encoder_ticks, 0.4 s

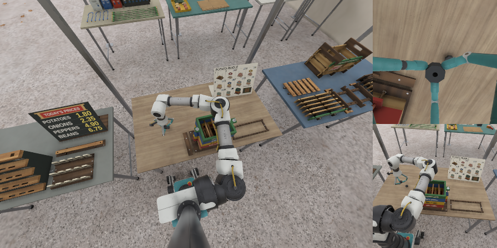R joints 101 18 -104 85 -83 79 -103, 537 40 123, 1 1 -100, 98 -19 1, 27, tips 0 -20 166, 17 9 167, -18 10 167. Torso joints 308. Base. Camera 99 -20 1052, 42 -11 -90, -26 -97 0
3202,2257,870,3019,1107,2945,873,27,0,-20,166,17,9,167,-18,10,167,308,0,0,2048

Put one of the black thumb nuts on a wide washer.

3270,2407,896,3174,1145,3006,646,13,0,-13,162,8,6,163,-9,5,162,309,0,0,2048
